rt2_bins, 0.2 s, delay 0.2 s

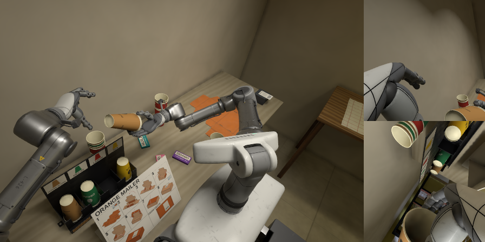R 591 -127 462, 18 80 57, 6 57 -82, 73, tips 12 8 134, 25 97 136, 7 97 135, -11 95 131. L 613 46 609, 8 -62 -78, -73 50 -47, 104, tips 9 10 133, 26 -113 135, 7 -112 136, -10 -43 71. Base. Camera 22 317 1164, 42 -60 -69, -74 -66 12

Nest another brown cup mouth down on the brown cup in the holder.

0 130 134 129 134 127 126 111 128 130 128 128 127 128 128 127 128 128 128 128 128 128 128 128 128 128 0 128 128 128 128 128 128 128 128 128 128 128 128 128 128 128
